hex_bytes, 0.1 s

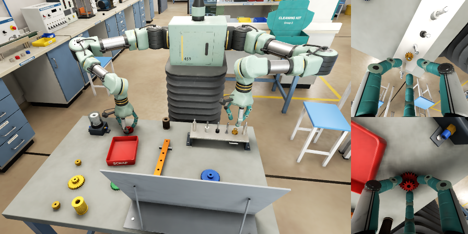R -265 662 782, 0 100 0, -2 0 100, 38, tips 0 -27 146, 24 14 147, -24 14 147. L 250 548 682, 0 100 -1, -79 0 62, 38, tips 0 27 147, 23 -14 147, -23 -13 147. Base. Camera 687, -2 61 79, 100 3 0

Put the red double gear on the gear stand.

7F97FE7F7800800800C6080082E8017C87E48028387D7802800800800800800800BBE800800800800800800800800800800800800
